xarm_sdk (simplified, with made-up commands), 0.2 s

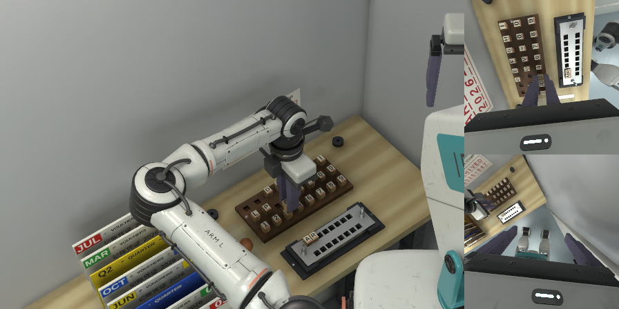R 440 -32 1188, 0 0 -100, 0 -100 0, 128. L 462 286 853, 1 0 -100, -77 -63 0, 16. Camera -490 200 2149, 63 13 -76, 10 -99 -9
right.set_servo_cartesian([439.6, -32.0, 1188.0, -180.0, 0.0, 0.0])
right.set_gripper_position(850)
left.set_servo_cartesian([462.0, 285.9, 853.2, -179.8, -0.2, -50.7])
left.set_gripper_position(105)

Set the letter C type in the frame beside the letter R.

right.set_servo_cartesian([439.7, -31.7, 1188.0, -180.0, 0.0, 0.0])
left.set_servo_cartesian([431.4, 237.7, 850.1, -180.3, -0.2, -50.7])
left.set_gripper_position(0)
